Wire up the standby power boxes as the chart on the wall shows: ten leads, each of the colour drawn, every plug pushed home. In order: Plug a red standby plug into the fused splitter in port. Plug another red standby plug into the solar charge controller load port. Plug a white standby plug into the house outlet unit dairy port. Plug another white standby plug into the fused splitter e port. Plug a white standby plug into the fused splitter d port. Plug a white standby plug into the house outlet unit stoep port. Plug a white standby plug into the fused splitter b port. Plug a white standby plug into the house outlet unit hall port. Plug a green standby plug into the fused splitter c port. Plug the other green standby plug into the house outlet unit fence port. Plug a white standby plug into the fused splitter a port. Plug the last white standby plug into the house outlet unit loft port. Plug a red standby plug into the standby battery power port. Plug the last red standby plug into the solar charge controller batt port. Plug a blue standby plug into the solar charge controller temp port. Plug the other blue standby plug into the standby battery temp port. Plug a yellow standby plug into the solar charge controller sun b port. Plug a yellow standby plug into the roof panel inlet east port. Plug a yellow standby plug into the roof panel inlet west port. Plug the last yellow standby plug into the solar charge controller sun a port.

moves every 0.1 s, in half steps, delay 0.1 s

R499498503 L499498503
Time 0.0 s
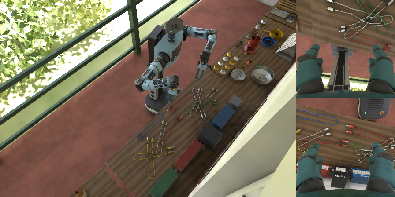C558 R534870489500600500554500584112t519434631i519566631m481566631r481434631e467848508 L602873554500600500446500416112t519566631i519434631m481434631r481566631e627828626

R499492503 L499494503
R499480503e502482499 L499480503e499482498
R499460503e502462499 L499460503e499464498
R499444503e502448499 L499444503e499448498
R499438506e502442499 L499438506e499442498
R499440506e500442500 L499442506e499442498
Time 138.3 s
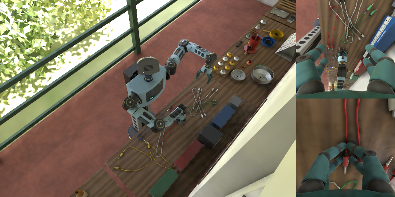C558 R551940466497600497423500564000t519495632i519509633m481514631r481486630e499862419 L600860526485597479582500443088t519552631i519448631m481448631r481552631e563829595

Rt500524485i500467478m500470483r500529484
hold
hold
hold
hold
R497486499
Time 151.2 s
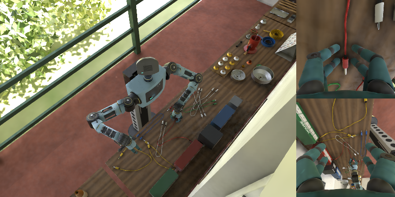C558 R456860380522596516442500581088t519448631i519552631m481552631r481448631e386828417 L543940471498600496414500551025t519521631i519479631m481479631r481521631e587869535

Lt500496500i500505500m500505500r500495500
Lt500496500i500505500m500505500r500495500
Lt500496500i500505500m500505500r500495500
Lt500496500i500505500m500505500r500495500
Lt500496500i500505500m500505500r500495500
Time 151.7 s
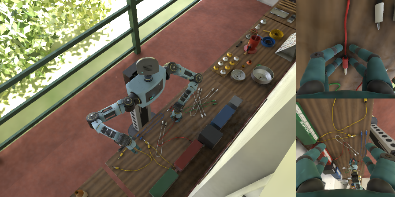C558 R456860380522596516442500581088t519448631i519552631m481552631r481448631e386828417 L543940471498600496414500551012t519514631i519487631m481485631r481516631e587869535

Lt500496501i500505500m500501500r500497500
Lt500496501i500505500r500499500
Lt500495500i500505500
L501502502498500501500t500494500i500505500
Lt500493499i500506499
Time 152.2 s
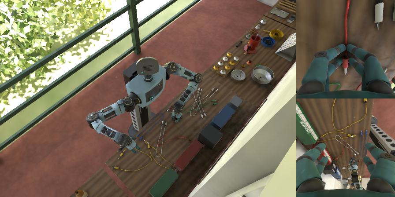C558 R456860380522596516442500581088t519448631i519552631m481552631r481448631e386828417 L543940471498600496414500551000t519509632i519493632m481486632r481514632e587869535

Lt500493499i500507499
Lt500493496i500510495m500508497r500491497
Lt500485492i500522488m500521491r500479491
Lt500478487i500532479m500531483r500469483
Lt500477486i500534477m500532481r500468481
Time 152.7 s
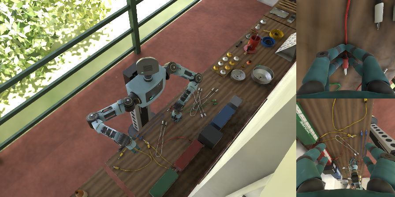C558 R456860380522596516442500581088t519448631i519552631m481552631r481448631e386828417 L543940471497600496414500551000t519506632i519494632m481487631r481513631e587869535

hold
Li500533477
hold
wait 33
L502486503
L505468504
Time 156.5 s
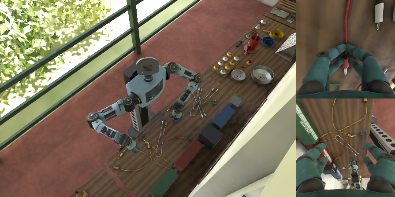C558 R456860380522596516442500581088t519448631i519552631m481552631r481448631e386828417 L543940471497600496414500551000t519505631i519494632m481488631r481512631e587869535

L522442507500506500500
L541426511500516500500
L569424514500544500500
L592432518500574500500
L604450519502596499500e526428545
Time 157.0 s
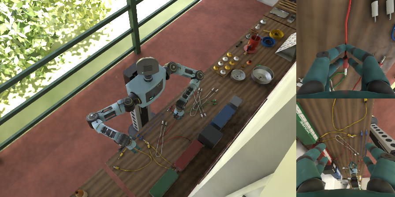C558 R456860380522596516442500581088t519448631i519552631m481552631r481448631e386828417 L549929472497600496419500558000t519505631i519494632m481488631r481512631e590862539

L607468520502608499500e518438541
L607486520502614499500e512450535
L607496520500616500500e507460532
L607502520499616498500
L607506520499616498500
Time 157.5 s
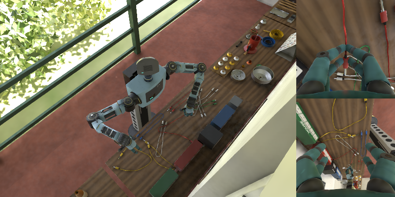C558 R456860380522596516442500581088t519448631i519552631m481552631r481448631e386828417 L570923475495600499478500598000t519505631i519495632m481488631r481512631e594850548

L607508520501616497500
L609512516501612497500
L614520501499596498500
L615530485499574498500
L601534471499546498500
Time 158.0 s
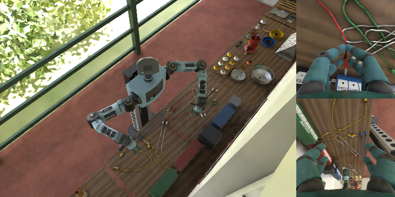C558 R456860380522596516442500581088t519448631i519552631m481552631r481448631e386828417 L593925478496600502553500584000t519505631i519495632m481488631r481512631e594847550

L579536464
L551530465
L531522474
L514512486
hold
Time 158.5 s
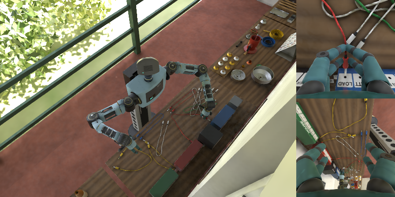C558 R456860380522596516442500581088t519448631i519552631m481552631r481448631e386828417 L608932472496600503569501572000t519505631i519495632m481488631r481512631e595850541

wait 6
L498500501
hold
hold
hold
L503496501501500502500
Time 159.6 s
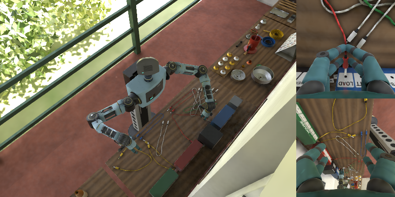C558 R456860380522596516442500581088t519448631i519552631m481552631r481448631e386828417 L609933471497600502569500572000t519505631i519495632m481488631r481512631e595851539

L504496499505500504500
L506496498
L505496497
L508498494
L507498493e503492483
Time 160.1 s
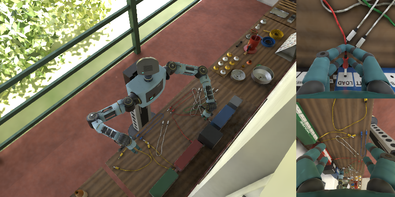C558 R456860380522596516442500581088t519448631i519552631m481552631r481448631e386828417 L610932470495600505569500572000t519505631i519495632m481488631r481512631e595851538

L511498491e502496482
L512498489
L514498488
L512498489
L512498489
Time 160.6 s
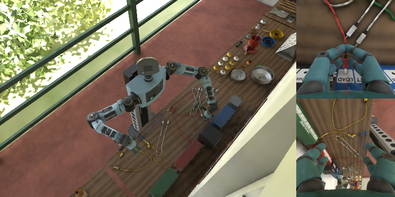C558 R456860380522596516442500581088t519448631i519552631m481552631r481448631e386828417 L612932468495600505569500572000t519505631i519495632m481488631r481512631e595851535

L515498487
L517498486
L515500487
L517498486
L519500482
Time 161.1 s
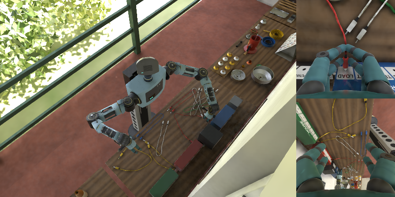C558 R456860381522596516442500581088t519448631i519552631m481552631r481448631e386828417 L614932466495600505569500572000t519505631i519495632m481488631r481512631e595851532

L521500481
L519500482
hold
hold
hold
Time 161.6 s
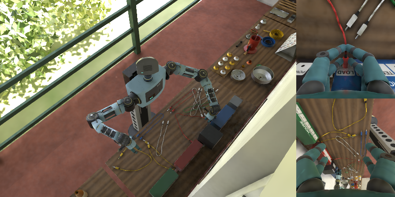C558 R456860381522596516442500581088t519448631i519552631m481552631r481448631e386828417 L616932464495600506569500572000t519505631i519495632m481488631r481512631e594852529

hold
R523514509t500507500i500494500m500493500r500507500 L507500496t500479487i500531478m500530482r500469482
R542528523499498503500t500513500i500488500m500487500r500513500 L503500501t500493495i500516490m500516492r500483492
R567548539499496503500t500513500i500488500m500487500r500513500 L501500502t500523502i500481501m500485501r500514501
R587562555498492504500t500512500i500488500m500487500r500513500 L501498502t500539502i500458501m500463501r500537501
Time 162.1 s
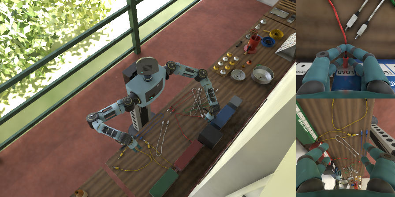C558 R459862383521597515441500581071t519457631i519545631m481544631r481456631e387828416 L616932464495600505569500572000t519507631i519495631m481487631r481513631e594852529

R603574568494484506500t500512500i500488500m500488500r500512500 L499488503t500542500i500450499m500458499r500541499
R613582578493478507500t500512500i500488500m500488500r500512500 L492474510i500466498m500471498r500529498
R617586585491472508500t500512500i500488500m500488500r500512500 L478454524t500512498i500485498m500487498r500512498
R618588587489470509500t500510500i500488500m500488500r500512500 L463440542500502500500
R617588592488468508500t500505500i500493500m500495500r500505500 L453426566497510499500m500499500
